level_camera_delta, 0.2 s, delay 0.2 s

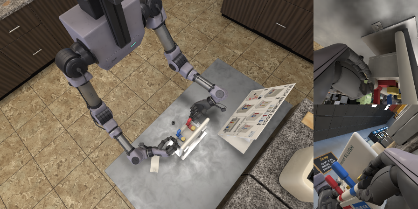R 19 1047 247, 70 0 71, 68 -28 -67, 20, tips 15 27 125, 22 62 126, 5 64 126, -11 40 66, -27 38 59. L 147 1050 379, -69 0 -72, 36 -87 -35, 14, tips 15 -32 124, 22 -61 125, 5 -61 125, -11 -40 66, -27 -37 60. Base. Camera 2010, -7 91 42, 100 7 0

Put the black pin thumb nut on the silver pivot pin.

R501501501529499531483t501513497i500496498m500494498r500500498l500500497 L500500499470501470488t500494500i499508500m500508500r500500500l500500500 B500500500
